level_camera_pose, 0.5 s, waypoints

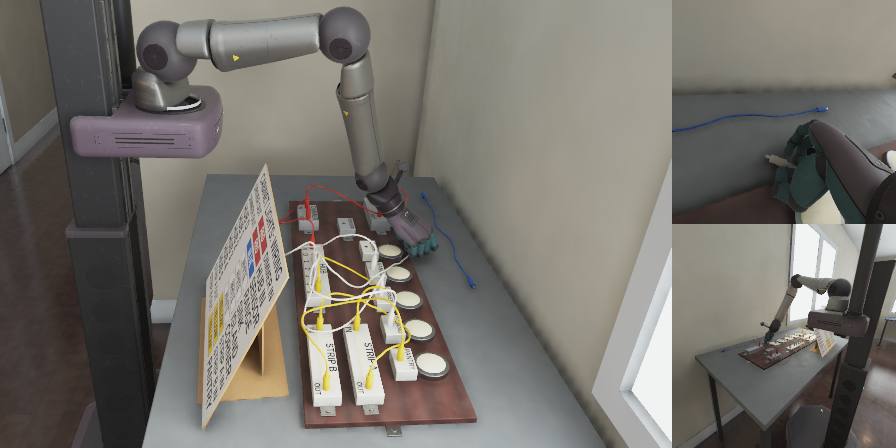R 235 700 1240, 11 94 32, 85 8 -53, 9, tips 18 30 106, 18 64 108, 6 44 74, -10 40 66, -21 39 60. Base. Camera 1510, 3 46 89, 100 -6 0
R559675560511594532585508447009t500500500i500500500m500500500r500500500l500500500 B500500500

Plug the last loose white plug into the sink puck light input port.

R559678560511594533585508448000t500505500i501490500m500500501l499500500
